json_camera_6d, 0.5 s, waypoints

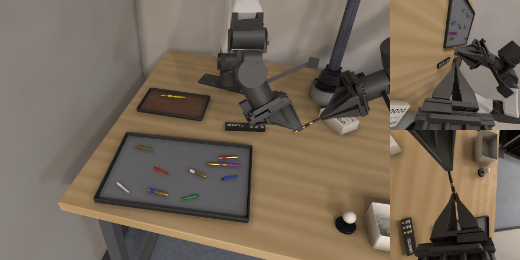R 235 -10 759, 51 84 21, 0 25 -97, 6. L 295 -32 750, -88 35 32, -47 -72 -51, 3. Camera 1398, 0 -77 -64
{"right": {"position": [0.235, -0.010, 0.759], "rotation": [0.863, -0.489, -0.127, -0.003, 0.245, -0.969], "gripper": 0.006}, "left": {"position": [0.295, -0.032, 0.750], "rotation": [-0.056, 0.599, -0.799, -0.469, -0.722, -0.509], "gripper": 0.003}}

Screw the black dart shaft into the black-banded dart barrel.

{"right": {"position": [0.235, -0.010, 0.759], "rotation": [0.862, -0.490, -0.127, -0.003, 0.245, -0.970], "gripper": 0.001}, "left": {"position": [0.297, -0.029, 0.752], "rotation": [-0.115, 0.501, -0.858, -0.492, -0.779, -0.389], "gripper": 0.016}}
